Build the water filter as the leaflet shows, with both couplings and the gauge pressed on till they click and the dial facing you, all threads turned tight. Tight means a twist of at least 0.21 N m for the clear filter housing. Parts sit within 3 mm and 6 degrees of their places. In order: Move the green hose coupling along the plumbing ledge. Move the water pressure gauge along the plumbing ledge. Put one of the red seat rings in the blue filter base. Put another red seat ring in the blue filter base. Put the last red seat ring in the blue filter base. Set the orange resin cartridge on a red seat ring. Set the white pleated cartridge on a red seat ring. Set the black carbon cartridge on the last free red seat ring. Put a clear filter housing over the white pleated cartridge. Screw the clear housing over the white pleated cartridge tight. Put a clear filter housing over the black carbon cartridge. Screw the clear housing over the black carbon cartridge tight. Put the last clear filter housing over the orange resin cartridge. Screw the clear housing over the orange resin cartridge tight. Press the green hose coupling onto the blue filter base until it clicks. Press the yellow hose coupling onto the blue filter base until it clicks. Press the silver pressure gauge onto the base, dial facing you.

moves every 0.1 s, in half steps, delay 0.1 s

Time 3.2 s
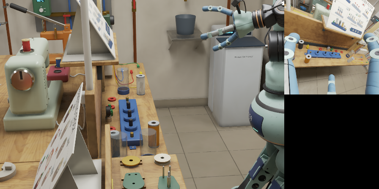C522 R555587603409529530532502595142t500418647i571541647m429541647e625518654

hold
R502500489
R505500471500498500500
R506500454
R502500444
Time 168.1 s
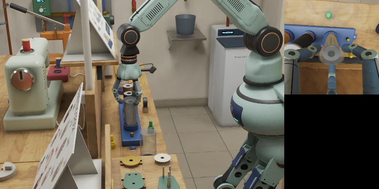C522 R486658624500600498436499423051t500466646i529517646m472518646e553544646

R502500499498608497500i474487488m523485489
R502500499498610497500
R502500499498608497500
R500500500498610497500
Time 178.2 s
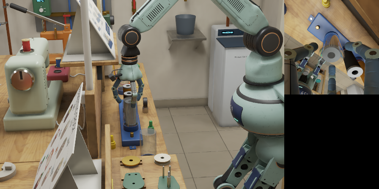C522 R486658624500600498472502596068t500458646i537520646m464522646e553544646

R500494500500482500500
R500492500500462500500i499500500m499499500
R500494500500436500500
R500498500501416502500
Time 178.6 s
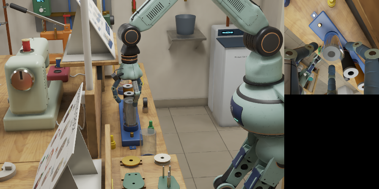C522 R487657624500600498447502585068t500458647i537521647m464521647e554544647

R500500500499408503500
R500500500501418502500
R500500500500454500500
hold
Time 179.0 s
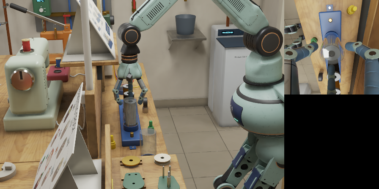C522 R487657624500600498410501544068t500458647i537521647m463521647e554544647

hold
R500484500501500509500t500498500i501501500m499501500
R504470500499500517500
R518470498499496510500
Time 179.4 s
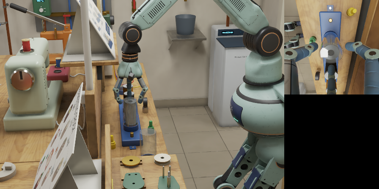C522 R487654624494600497410496543069t500457647i537521647m463521647e557541647

R530478495501490502500m499501500
R547488477504476495500
R560494457504464491500i501500500
R559500436505456490500
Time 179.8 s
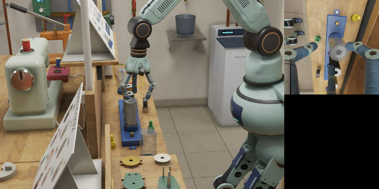C522 R498651618498600498403498524071t500457647i538522647m462522646e563536646

R550504421504450491500
R536506411502446492500
R525506406503446493500
R512506400501446497500
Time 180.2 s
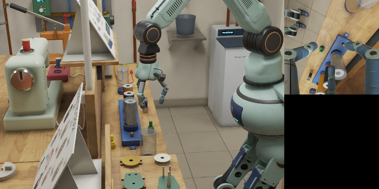C522 R505652601502600501401502489071t500457647i538522647m462522646e564538637

R503506396499448498500
R494506397498450501500
R487506402498454504500
R484508418498464504500
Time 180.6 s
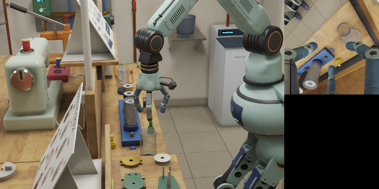C522 R504653577501600502413502450071t500457647i538522647m462522646e561546626

R485510439497476502500
R490506469497488502500
hold
hold
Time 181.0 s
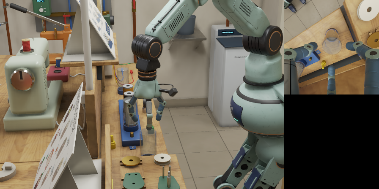C522 R502654571500600500418500443071t500457647i538522647m462522646e559550621

hold
R502516499
R502530496
R502538496
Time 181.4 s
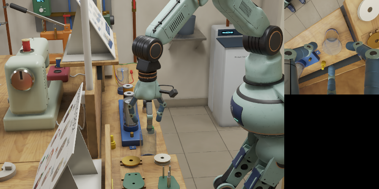C522 R503657570500600500418500443071t500457647i538522647m462522646e559551621

R502536499
R500530500
R501522502
hold
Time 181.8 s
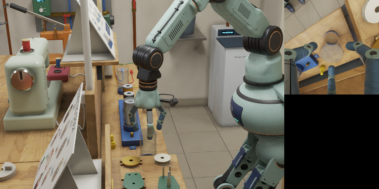C522 R503664570500600500418500443071t500457647i538522647m462522646e557554619

R500502500
hold
Rt500512500i489494500m510494500
hold
Rt500511500i490494500m510494500
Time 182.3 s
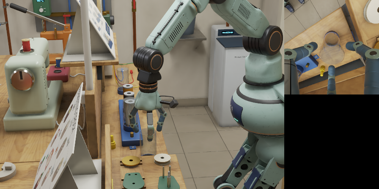C522 R503664570500600500418500443056t500465647i531518647m468518647e557554619

Rt500504498i494497498m506497498
Rt500511496i485492494m515492495
Rt500518493i476487489m524487490
Rt500519493i475486489m525486489
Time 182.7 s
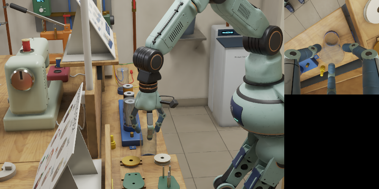C522 R503664570500600500418500443052t500467646i530517646m470517646e557554619

hold
hold
hold
R500480500
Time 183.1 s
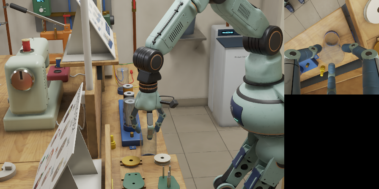C522 R503664570500600500418500443052t500467646i530517646m470517646e557554619

R499460503
R503456512498502501500
R504460526500506500500
R508452547500512500500
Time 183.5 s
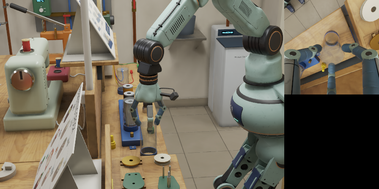C522 R503656573499600500417499445052t500467646i530516646m470517646e560549623

R508440566500516500500
R510434579500520500500
R510432586500522500500
R506434588500522500500
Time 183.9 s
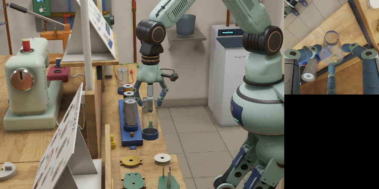C522 R505642589499600499410498457052t500467646i530516646m470517646e567537634

R502434593501524502500
R498440594501524502500
R493442597500526500500
R486450597500526500500
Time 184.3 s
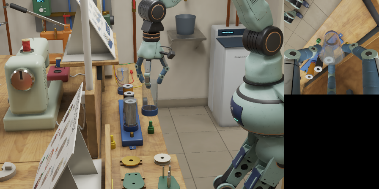C522 R505629609497600498403497474052t500467646i530516646m470517646e575529647

R479456598501524502500
R471464599501524502500
R461474598501524502500
R447492593501522502500i475488489m523485489
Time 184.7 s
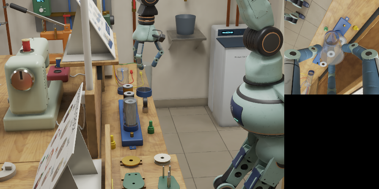C522 R499621630496600498400496492052t500467646i530516646m470517646e578526654

R439508584501520502500
R444524561501516502500
R456530540501510502500
R476520518501506502500
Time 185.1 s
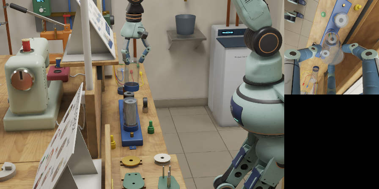C522 R487625644495600499400495504052t500467646i529517646m470517646e570530657

hold
hold
hold
R500508500
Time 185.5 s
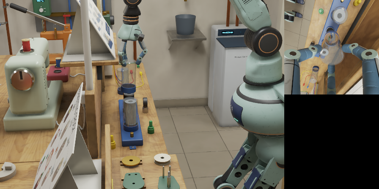C522 R486626645495600499400495505052t500467646i529517646m470517646e569531657

R500520500501500497500
R500528500
R500532500
R500544500i477487490m524487489
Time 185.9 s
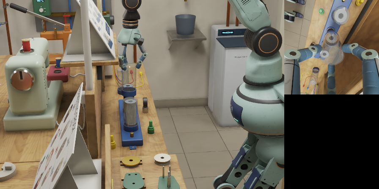C522 R486633645496600499400496505052t500467646i529517646m470517646e566532657

R500556500
R500564500
R500562500
R500554500
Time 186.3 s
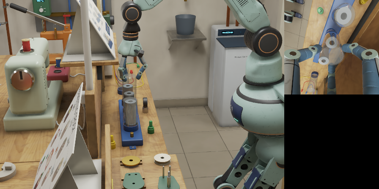C522 R486646645496600499400496505051t500467646i530516646m470517646e561536656

R497544499501500497500
R496534500501500494500
R493526500501498494500
R496512500
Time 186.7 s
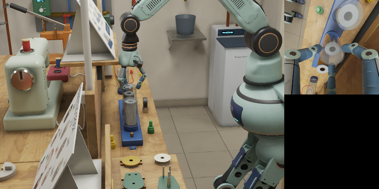C522 R485652645499600500400499505051t500467646i530516646m470517646e556540655

R500504500499500498500
hold
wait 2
R500502500
R500506500500502500500
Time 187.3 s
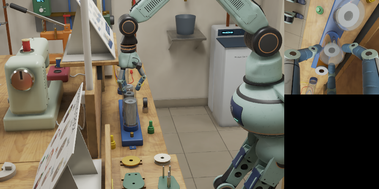C522 R485653645500600500400500505051t500467646i530516646m470517646e555541655

R500508500
R500508500
R500508500
R500508500
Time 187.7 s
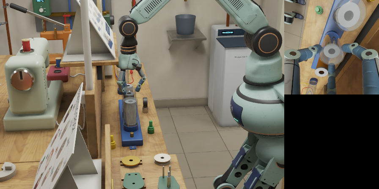C522 R485655645500600500400500506051t500467646i530516646m470517646e554542655

R500506500
R500500500
Ri475488490m523485490
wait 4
R501500502500544500500
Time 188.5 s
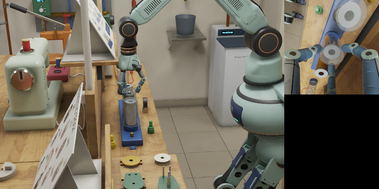C522 R485655645500600500400500506051t500467646i530516646m470517646e554542655

R501500502500586500500
R500500500498602501500
R501500502498606501500
R501500502499602498500
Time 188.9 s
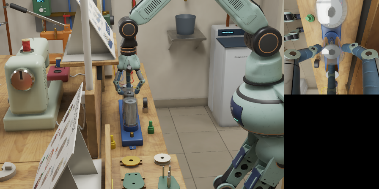C522 R485655645500600500421500561051t500467646i530516646m471517646e554542655

R501500502499604498500
R501500502498604501500
R501500502498604501500
R501500502500604500500
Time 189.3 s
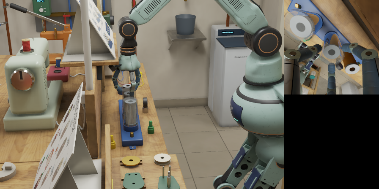C522 R485655645500600499486501599051t500467646i530516646m471517646e554542655

R501500502500606500500
R501500502500604500500
R501500502498602501500
R503500501498604501500
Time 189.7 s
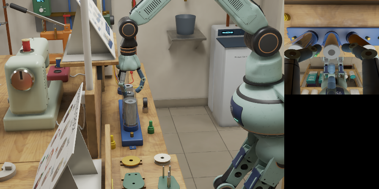C522 R485656645500600500560500580051t500467646i530516646m470517646e554542655

R503500501500598500500
R503500501500560500500
hold
R503500501500502500500
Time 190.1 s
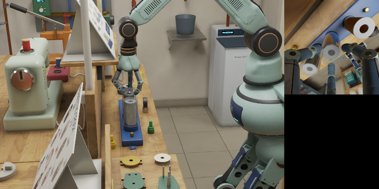C522 R485656645500600500593500536052t500466646i530516646m470516646e554542655

Ri475490490
Rt500515495i481492493m517489493
Rt500505499i493497499m506496499
Rt500499500i501500500m499501500
Rt500497500i503502500m498502500
R500502500t500496500i504503500m496503500
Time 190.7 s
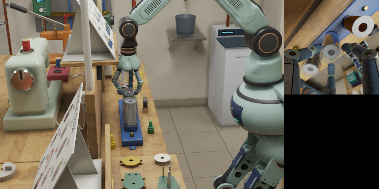C522 R485656645500600500593500536056t500463647i532516647m469517646e554542655

Rt500495500i505505500m495504500
Rt500495500i504503500
Rt500497500i502502500
R500498500500498500500t500499500
